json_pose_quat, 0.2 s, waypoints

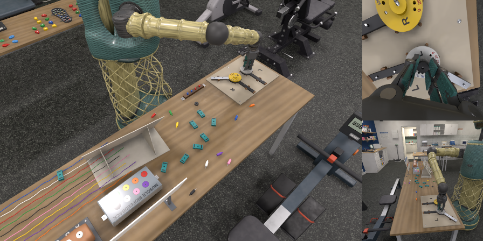R 816 36 61, 0 0 -100, -26 97 0, 24. Base. Camera 605 -1424 1232, -11 60 -79, 98 19 0
{"arm": {"position": [0.816, 0.036, 0.061], "rotation": [0.002, 0.131, -0.991, -0.002], "gripper": 0.024}, "base": [0.000, 0.000, 0.000]}

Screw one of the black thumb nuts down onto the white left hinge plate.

{"arm": {"position": [0.815, 0.036, 0.060], "rotation": [0.001, -0.095, -0.995, 0.002], "gripper": 0.019}}
